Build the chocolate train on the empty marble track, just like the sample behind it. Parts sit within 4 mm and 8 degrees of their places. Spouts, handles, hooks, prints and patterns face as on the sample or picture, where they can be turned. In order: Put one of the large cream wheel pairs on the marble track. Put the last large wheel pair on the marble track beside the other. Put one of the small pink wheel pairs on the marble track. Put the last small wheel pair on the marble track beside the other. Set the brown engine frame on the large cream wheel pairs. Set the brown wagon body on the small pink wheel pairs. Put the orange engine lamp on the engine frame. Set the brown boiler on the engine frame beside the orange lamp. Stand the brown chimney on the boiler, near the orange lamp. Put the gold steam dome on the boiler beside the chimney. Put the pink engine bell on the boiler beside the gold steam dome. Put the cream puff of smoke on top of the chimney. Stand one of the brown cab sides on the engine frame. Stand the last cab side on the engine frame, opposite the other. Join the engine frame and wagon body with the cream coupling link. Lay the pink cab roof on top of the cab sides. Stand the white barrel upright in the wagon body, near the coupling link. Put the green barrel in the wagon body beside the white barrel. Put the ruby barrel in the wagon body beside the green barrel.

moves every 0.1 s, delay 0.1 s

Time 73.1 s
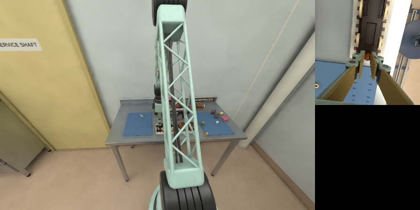C535 R505674428500600499505499400017e510481382

R500506500
hold
hold
hold
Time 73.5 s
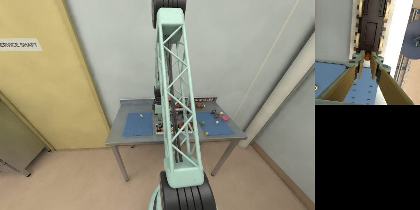C535 R505676428500600500505500400017e510483384

hold
R500501500500500500540
R500501500500500500540
R500500500500500500540
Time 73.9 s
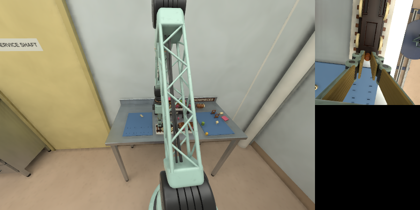C535 R505676428500600500505500400024e510483384

R500500500500500500530
R500500500
hold
hold
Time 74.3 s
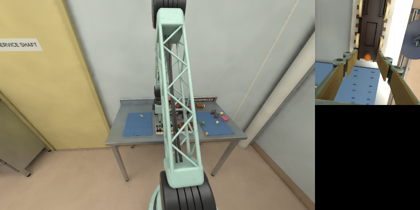C535 R505676428500600500505500400060e510483384

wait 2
R501493501
R504486503
R513479508
R522476516
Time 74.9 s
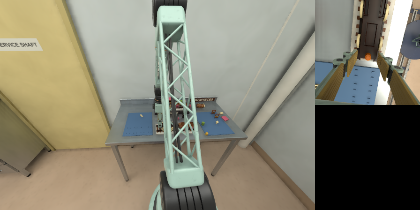C535 R506673429500600500505500400060e511481382

R532478523
R539484527500501500500
R543491530
R544494531500501499500
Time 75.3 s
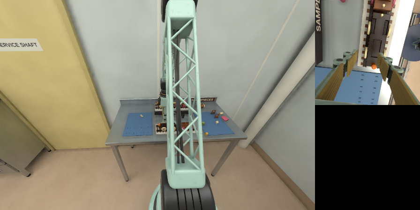C535 R518664438499600500504500400060e520478378

R544496531
R544497531501501499500
R544497531
R544497531501501498500
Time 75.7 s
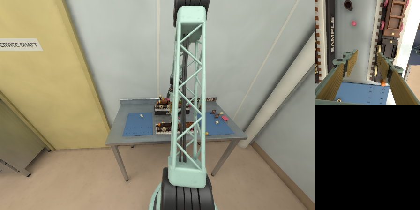C535 R538662452498600499503499400060e532482383

R544497531501502498500
R544497531
R544497531
R543497531
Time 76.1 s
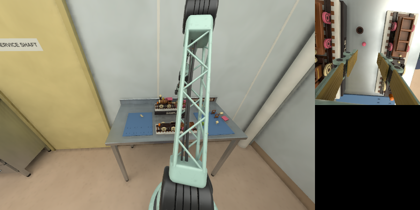C535 R557660465498600498501499400060e543488388

R543497530501501498500
R544497531
R544498531502501499500
R544497531502501499500
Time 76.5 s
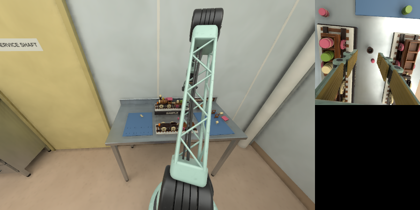C535 R576658479499600498500498400060e553497394

R543497531
R543498531502501498500
R544498531
R544497531502501499500
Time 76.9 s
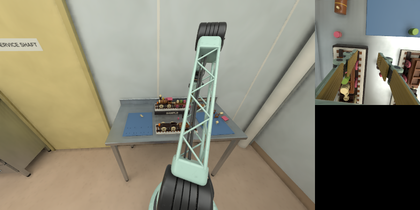C535 R595656492499600498499498400060e564507400

R543499532501501499500
R543500531
R543504531502501498500
R543508531
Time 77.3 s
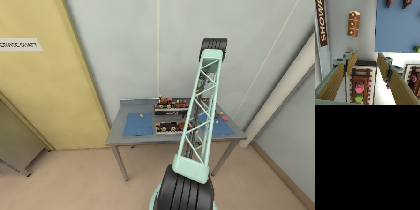C535 R614655506498600498498498400060e575523407

R539515529502501499500
R533523526
R523527517502501498500
R512526510
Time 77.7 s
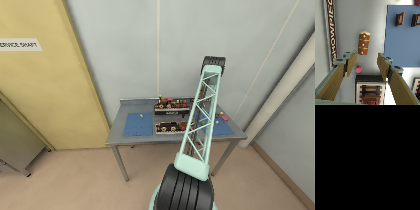C535 R632660518498600498496498400060e585548415

R504519505
R501512503
R500505501
hold
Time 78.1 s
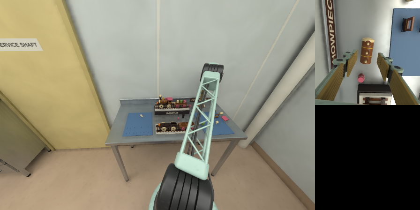C535 R635669521499600499496499400060e587555418

hold
R499500500
R499501500
R500507500
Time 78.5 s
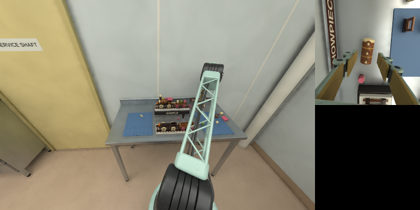C535 R635669521500600500496500400060e587554417

R500514501
R500525501
R500531501
R500531500
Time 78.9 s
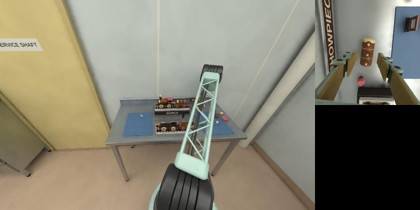C535 R635675521500600500496499400060e587558419

R500526500
R500517500
R500510500
R500504500
